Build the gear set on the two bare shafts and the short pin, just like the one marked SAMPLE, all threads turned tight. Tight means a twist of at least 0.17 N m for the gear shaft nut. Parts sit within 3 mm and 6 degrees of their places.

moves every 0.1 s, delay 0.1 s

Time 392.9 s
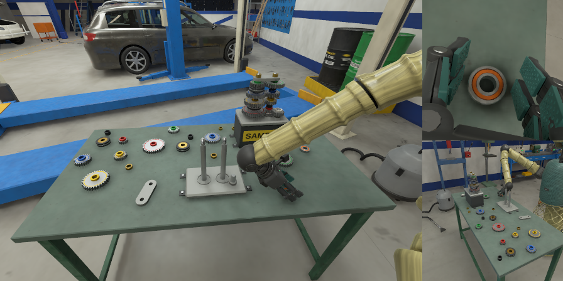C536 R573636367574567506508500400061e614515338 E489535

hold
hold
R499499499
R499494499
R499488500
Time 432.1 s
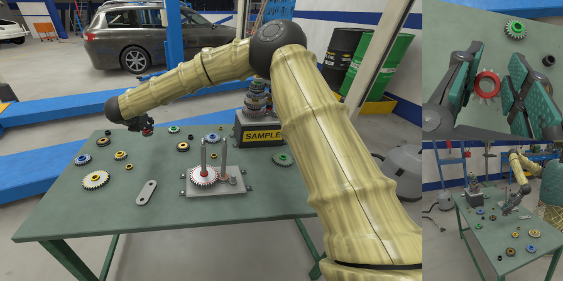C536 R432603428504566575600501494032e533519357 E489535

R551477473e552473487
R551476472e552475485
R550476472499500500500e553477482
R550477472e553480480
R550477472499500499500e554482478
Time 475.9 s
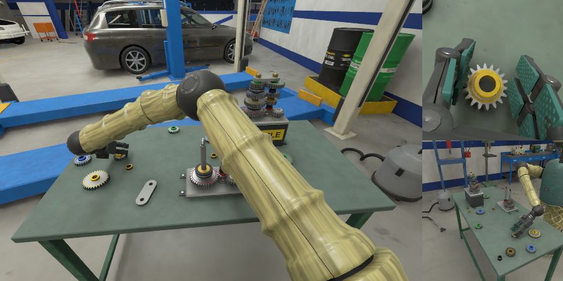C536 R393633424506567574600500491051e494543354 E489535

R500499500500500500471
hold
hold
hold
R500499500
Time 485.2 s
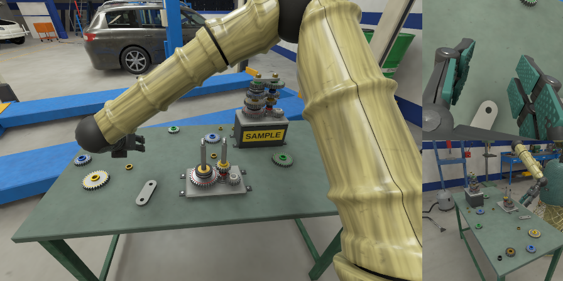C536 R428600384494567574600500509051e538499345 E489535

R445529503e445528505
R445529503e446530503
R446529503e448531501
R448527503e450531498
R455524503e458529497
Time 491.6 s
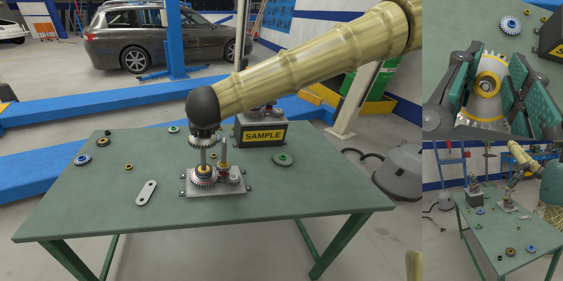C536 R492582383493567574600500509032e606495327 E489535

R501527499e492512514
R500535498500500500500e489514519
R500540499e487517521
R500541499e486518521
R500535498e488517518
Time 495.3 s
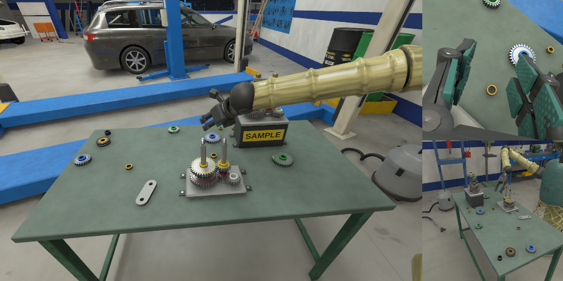C536 R500593412458567561582500557049e629520330 E489535

R503550516500484500500e500522513
R503548515500484501500e495516513
R502540513500487501500e492510512
R502533511501490500500e490506511
R501522507501493500500e492504508
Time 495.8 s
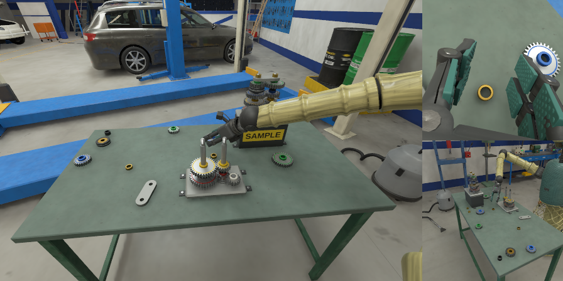C536 R502618421442567547564501577049e628530337 E489535

R501513504500495500500
R501506501
hold
hold
hold
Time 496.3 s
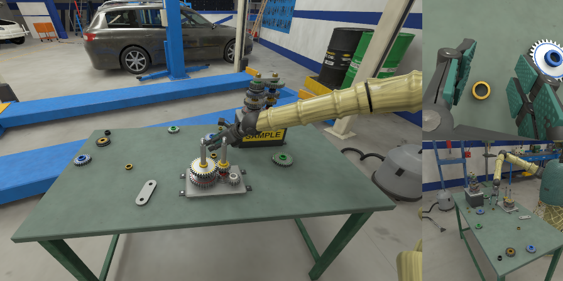C536 R503625423439567543557500582049e626531339 E489535

R499500500
hold
R499500499
R499500499
hold
hold
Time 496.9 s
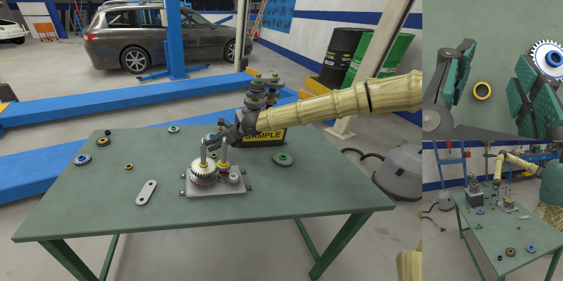C536 R503625423439567543557500582049e625531339 E489535

R499505500
R499512500
R499521500e498511507
R500526499e501518508
R501523499e503519507
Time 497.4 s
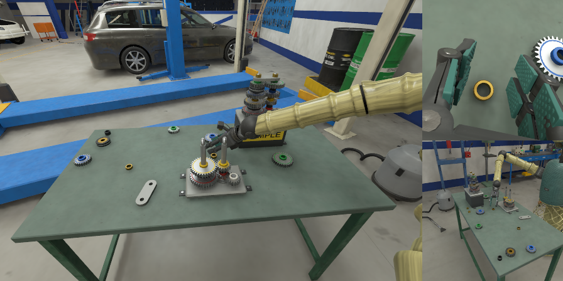C536 R502630423439567543557500582049e624533341 E489535

R500514500e503514504
R500507500e501507502
Re500503501
hold
hold
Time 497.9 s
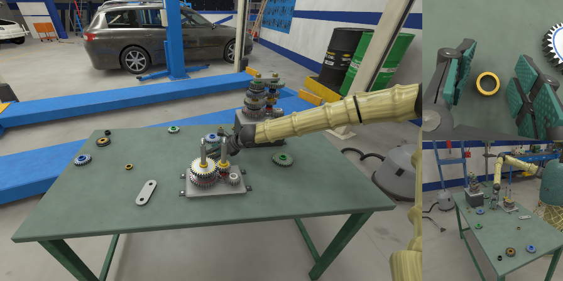C536 R502638423439567543557500582049e625539343 E489535

hold
hold
hold
R500499500
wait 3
R499499499500500500471
hold
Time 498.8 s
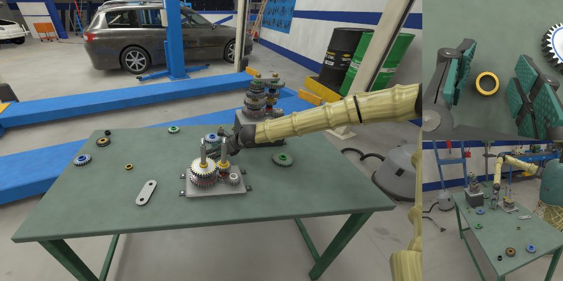C536 R503638423439567543557500582049e625539343 E489535

hold
R500500500
hold
hold
R500497500
R500492500
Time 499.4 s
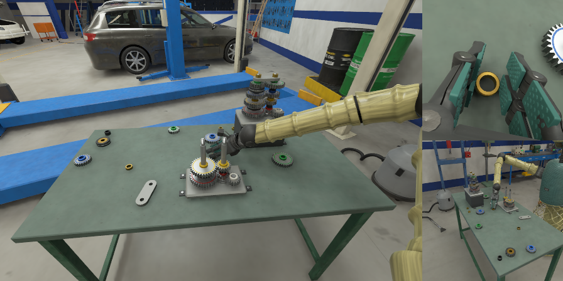C536 R503637423439567543557500582028e625539343 E489535

R499482499e497483495
R499471499e497476491
R499460498500502500500
R498452495500504499500
R497448491500507499500e504472481
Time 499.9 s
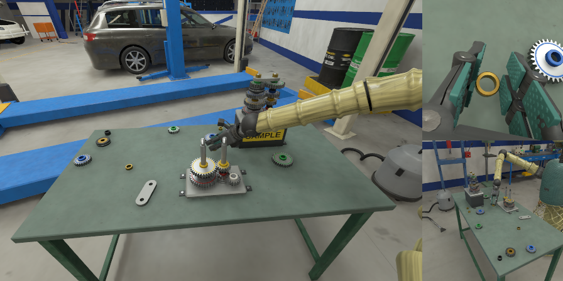C536 R503623423440567544559500581028e624529339 E489535

R496448487500511500500e505476481
R495451483500515500500e505480482
R494453480500517500500e502481484
R494456477500518500500e497479486
R493459474500519499500e492476488
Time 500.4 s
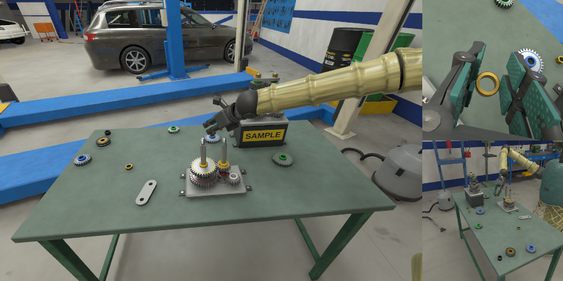C536 R500596414452566557577500564028e627516329 E489535

R491464470499521499500e485473491
R490471466499521500500
R489479462500521500500
R489486459500521499500
R489492461500519499500e464470497
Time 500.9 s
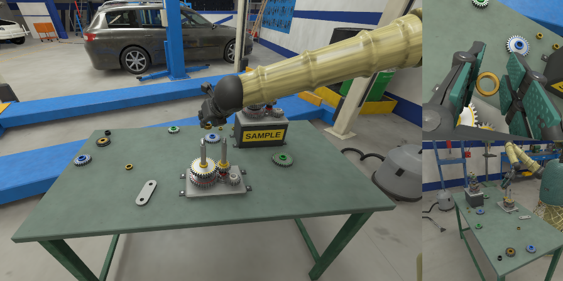C536 R496580396477567571595501531028e619502324 E489535

R490498466500515499500e468477499
R493501474499511499500e474482500
R496502483499507499500
R497502491500504500500
hold
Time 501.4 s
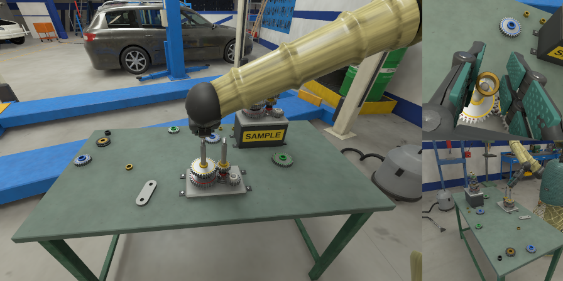C536 R492579382493567574600500509028e604490322 E489535

hold
R500500499
hold
R500502501
R500507503
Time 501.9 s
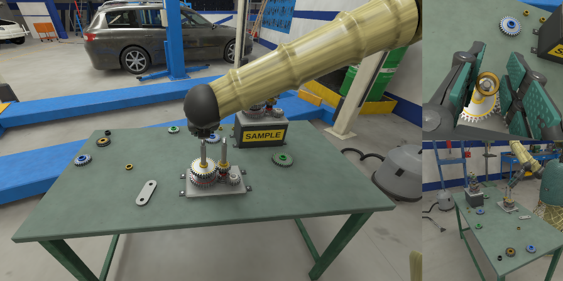C536 R492579382493567574600500509028e603490322 E489535

R501512503
R500516502
R500519500e495508511
R500522499e495509513
R500529500e492511516
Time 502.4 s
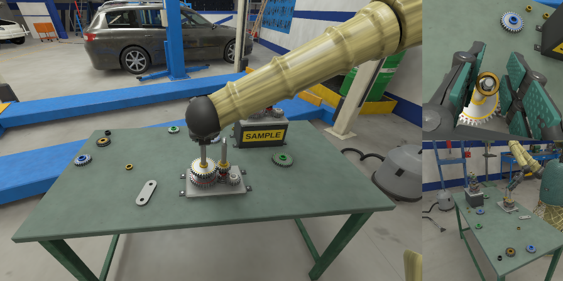C536 R492588383493567574600500509028e601492326 E489535

R500537500e489515520
R499541499e488518523
R500538499e489518521
R500528499e491514516
R500518499499500500500e494509510
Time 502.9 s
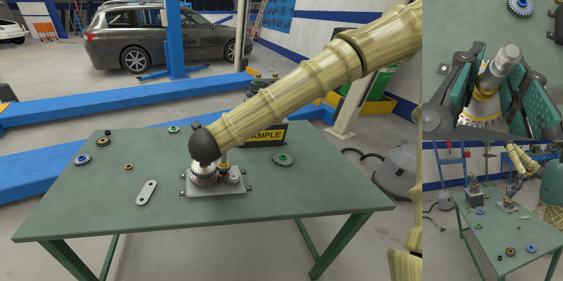C536 R493607383493566574600500509028e596500337 E489535

R500510499e497505506
Re499503502
hold
hold
hold
R500500500500500500500
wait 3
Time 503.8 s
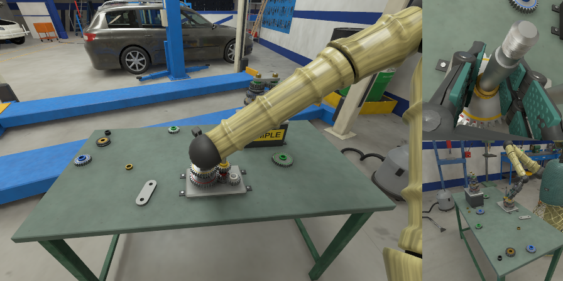C536 R493610383493567574600501509028e594503339 E489535

R500500500500500500512
hold
hold
hold
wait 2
R500498495500500500508
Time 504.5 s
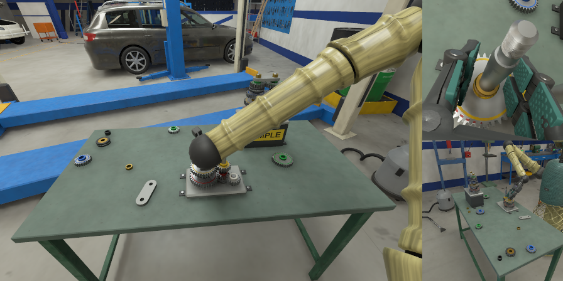C536 R493610383493567574600501509041e594503339 E489535

R500495489
R501490480500500499500
R501486474e501487489
R497487474500501500500e496488492
R490491479500502500500e485489497
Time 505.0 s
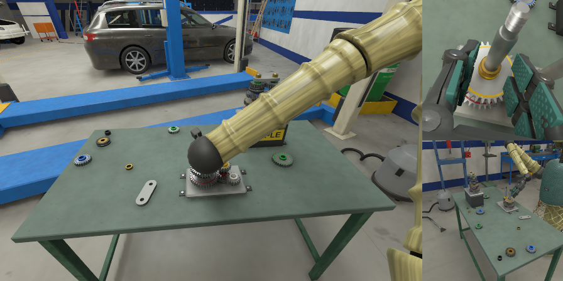C536 R493606374493567574600500509041e595499336 E489535

R480499490500503500500e469492505
R470505497499505500500e456496512
R459510502499507500500e440500518
R450513503500508500500e430504519
R445514505500508499500e426508517
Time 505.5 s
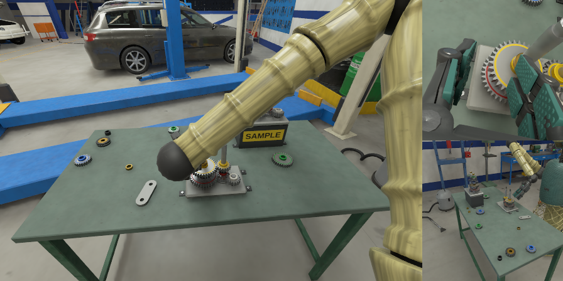C536 R478607370500567574600500499049e575495340 E489535

R444514507500509500500e428512514
R444514512500509500500e433516512
R445515518501509500500e437520510
R447514523501509500500e444522508
R449513527500509501500e449524507
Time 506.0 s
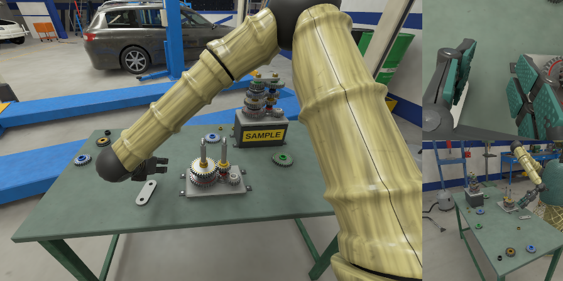C536 R448615377514567573598499482049e538503347 E489535

R451512531500508501500e453526506
R453512535501508501500e455529505
R455512536501508500500e457531504
R458511535501508500500e459532503
R464510531501507501500e465529501
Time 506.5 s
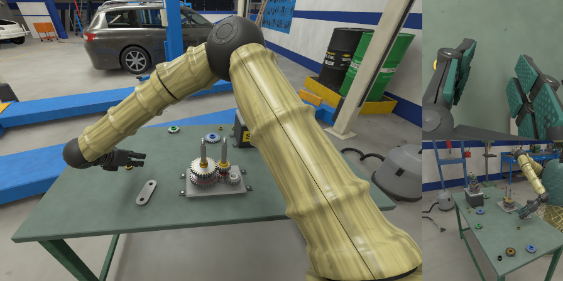C536 R422622395526567569594499465049e511518350 E489535

R471508526501505501500e472524499
R481504518501503500500e481517499
R489502512
R495500506501500501500
hold
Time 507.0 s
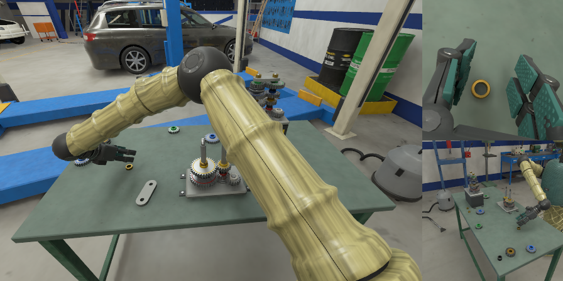C536 R410625405532567567591499458049e496530350 E489535

hold
hold
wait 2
R501500501
hold
hold
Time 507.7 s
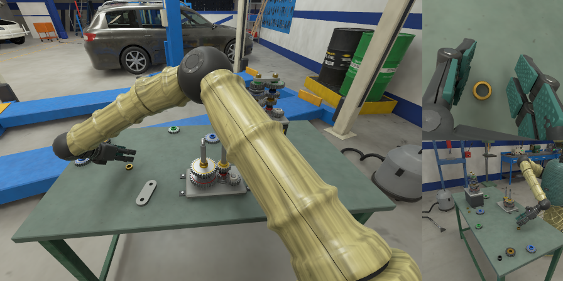C536 R410625405531567567591500458049e496530350 E489535

hold
R500505500
R500511500
R500520499
R500525499e494516504
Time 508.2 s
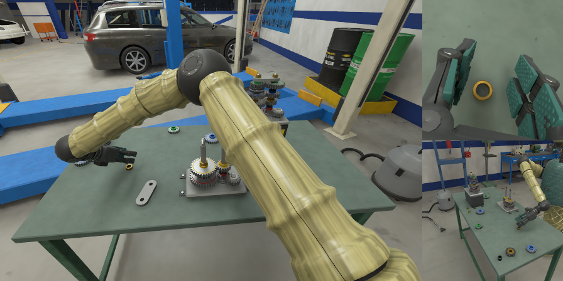C536 R410629406531567567591500458049e496531351 E489535

R499522499e496515504
R500515500e497509502
R500507500e498505501
hold
hold
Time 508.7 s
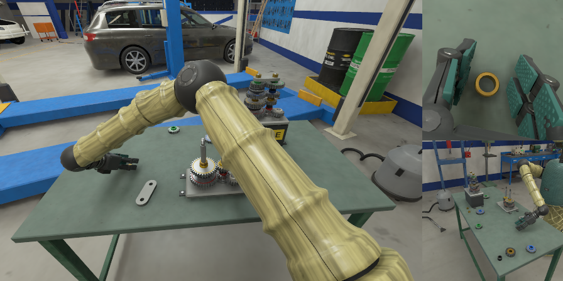C536 R410637405531567568591500458049e494537352 E489535

hold
R500499499500500500471
hold
R500500500
hold
R500499500
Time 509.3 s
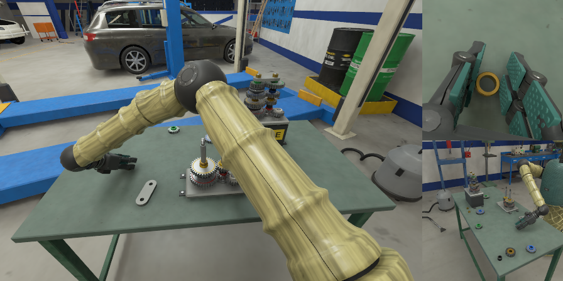C536 R410637405531567567591500458029e494537352 E489535

R500494500
R501487500
R505477499500499500500e510485499
R512471497e518478500
R523469495500497500500e528472501
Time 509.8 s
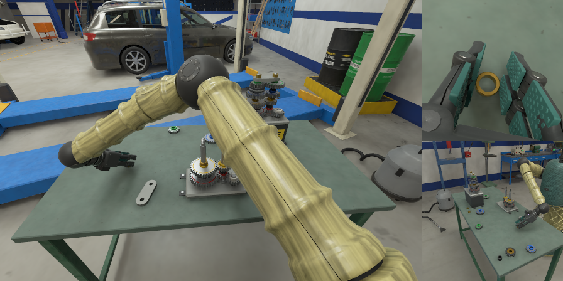C536 R411631405531567568591500459029e496533351 E489535

R532470494500495500500e538467501
R541469492499494500500e547464500
R547466491499494499500e554461498
R550464490500493499500e558462495
R551464490500493500500e561465492
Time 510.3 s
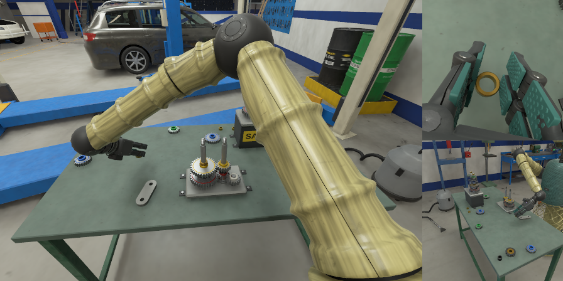C536 R429615401524567570595500468029e518515351 E489535

R550464490499493500500e563468490
R550464490499493499500e564471487
R550463490500493499500e566474484
R551464490500493500500e568478481
R552466490499493500500e570482478
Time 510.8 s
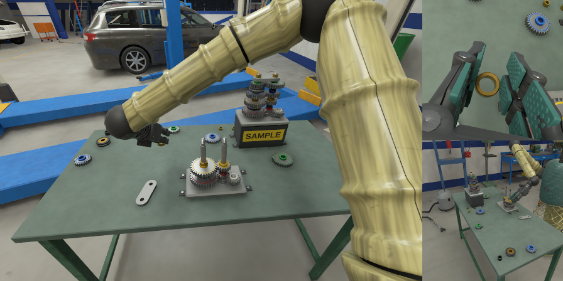C536 R456595395514567573598500482028e552498345 E489535

R553469489499492499500e572487476
R555474489500492499500e575494475
R557479489500492500500e576501474
R558487489500492500500e577508472
R557492488500493500500e575515471
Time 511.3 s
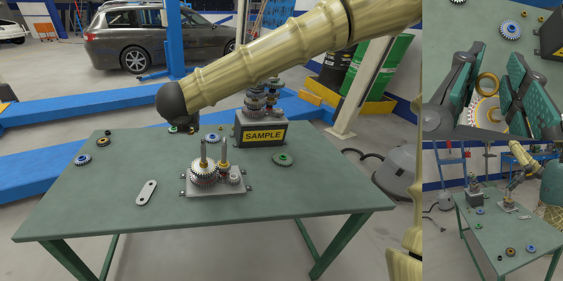C536 R485580389502567574600500497028e592493332 E489535

R550498489500494500500e564519474
R540502492500495499500e552520480
R527504495499497499500e534515486
R516503497e520509491
R506501498500499500500
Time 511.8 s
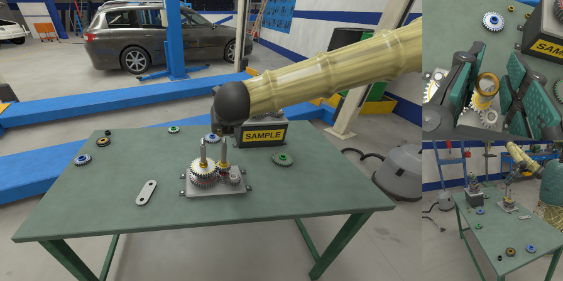C536 R509579384494567574600500508028e623502319 E489535

hold
hold
hold
hold
R501505502
R502510503
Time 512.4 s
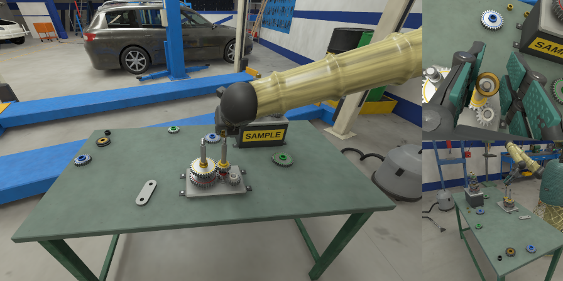C536 R511579384493567574600500509028e626503318 E489535

R501515503
R500517501
R499520499
R500524499e496509512
R500533500e495514518
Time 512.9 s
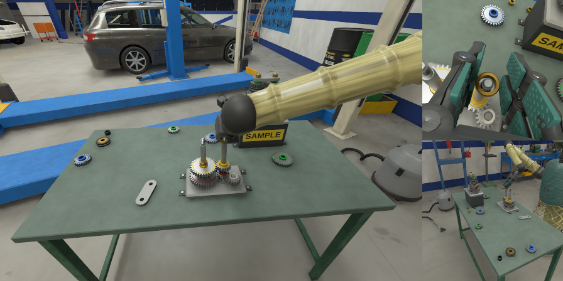C536 R511588385493567574600500509028e625505322 E489535

R500540500e493517521
R500540500e492517520
R500534500e493516517
R500523500e495511512
R500514500e497507508
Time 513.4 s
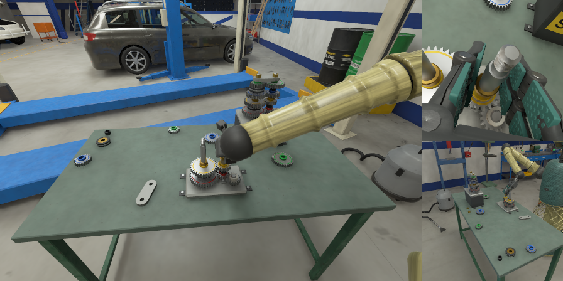C536 R511607385493567574600500509028e621514332 E489535

R500506499e499503504
Re499501501
hold
hold
R500500500500500500500
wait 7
R500500500500500500512
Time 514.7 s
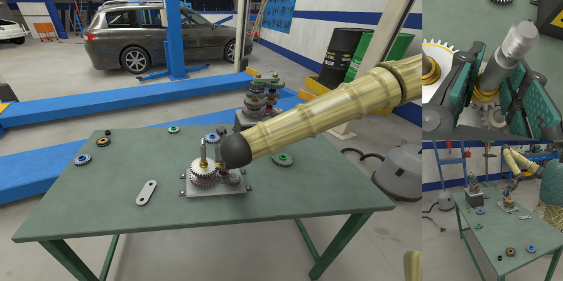C536 R511610385493566574600500509028e621515334 E489535

hold
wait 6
R499499499
hold
hold
R499499500500500499510
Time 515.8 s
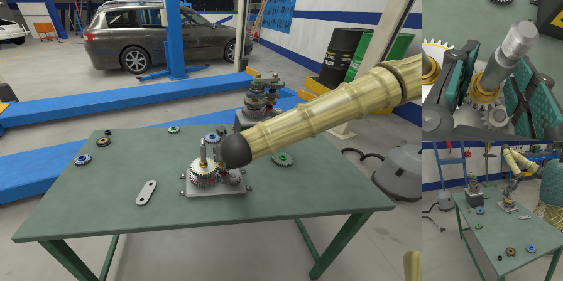C536 R511610384493567574600500509041e621515334 E489535

R499495499
R500489498
R500476496
R500464495e510485480
R500453493e512482475
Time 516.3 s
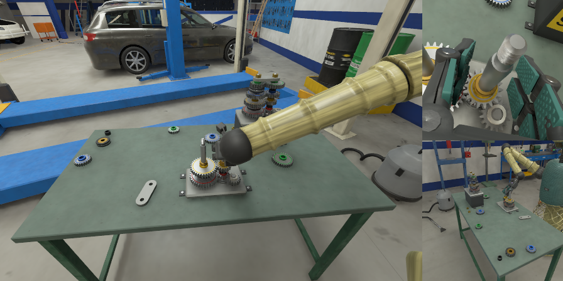C536 R511605384494567574600500509051e621512330 E489535

R500450493e511480473
R496452494e506480477
R489459497499499500500e498482484
R477470502500498500500e484482496
R466482506500497500500e471483508
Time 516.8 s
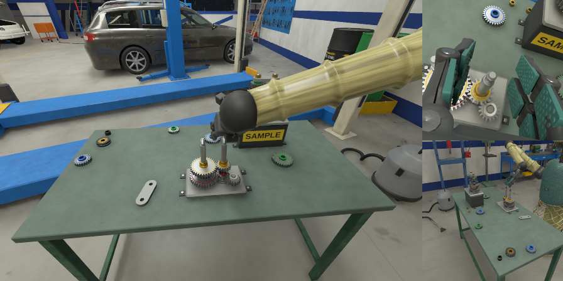C536 R509580381493567574600500510051e625502318 E489535

R455493509500496500500e460485518
R447501512500495500500e452488524
R443508513500495500500e447492527
R440513513500494501500e445497529
R440516513501494501500e446502529
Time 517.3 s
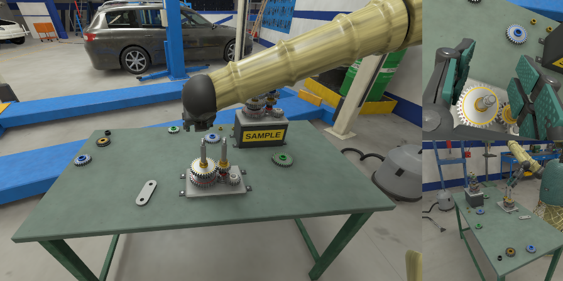C536 R485577386488567573599500517051e602494328 E489535

R441519513501494501500e446506528
R441520513500494500500e447510526
R441521513500494500500e448513525
R442521513501494501500e449515522
R442521512501493501500e450516520
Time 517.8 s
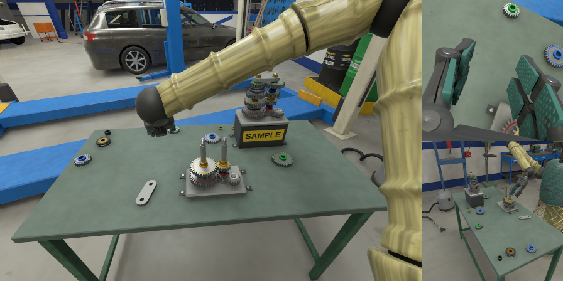C536 R453587393481568571596499526051e572497342 E489535

R442521512500493501500e451519518
R442521513500494501500e451521517
R442522513501494501500e451523515
R441522513501494501500e451525513
R441522513501494501500e452526510
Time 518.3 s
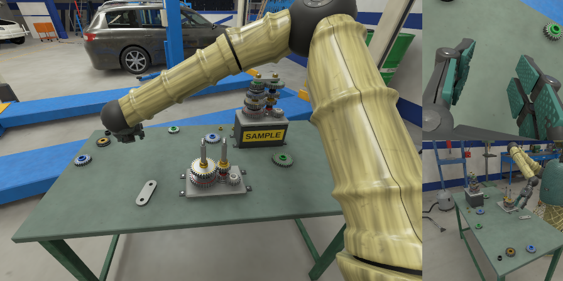C536 R422598400473567569593500537051e545507352 E489535

R442521513501494501500e453527508
R442521513501494501500e454529506
R442521513500494501500e454531505
R442521513500494500500e454534503
R442521513501494501500e454535500
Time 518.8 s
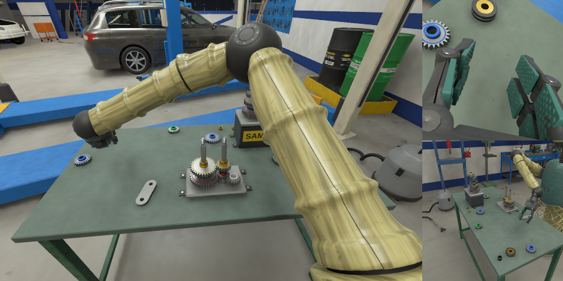C536 R390610408466568565589500546051e518522355 E489535

R443521513501494501500e455536497
R445520513501494501500e456538496
R452517511501495501500e462535495
R462515509501496501500e469528493
R474509507501497501500e479521495
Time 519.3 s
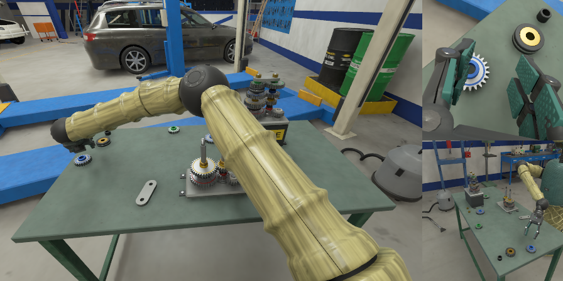C536 R360620414460568562584500555051e494542354 E489535

R485505504
R494503503
R499501502501499500500
hold
hold
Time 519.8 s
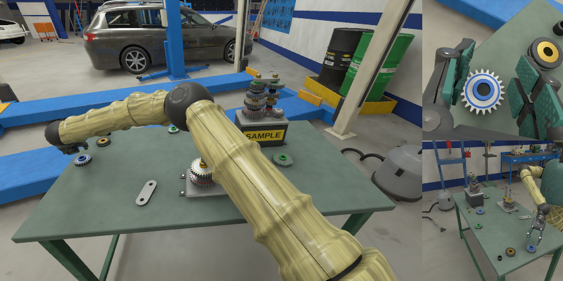C536 R352624416458567561582500557051e487548352 E489535

hold
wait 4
R501504500
R500510500
R500518500
R499522500e497513501
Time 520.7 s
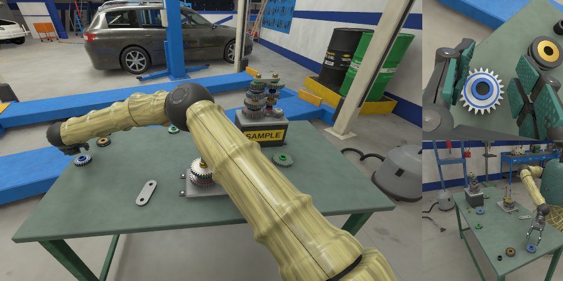C536 R352626417457567561582500557051e487549352 E489535

R499519499e497514502
R500512499
R500505500
hold
hold
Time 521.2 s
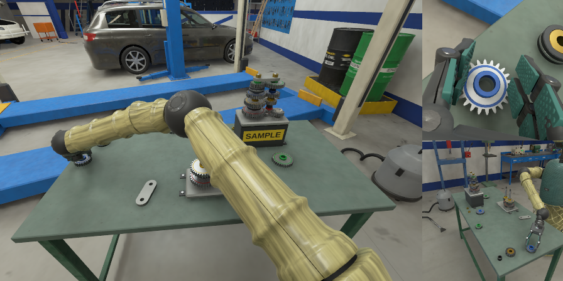C536 R352633417457567561582500557051e485554353 E489535

hold
R501500499500500500471
hold
hold
hold
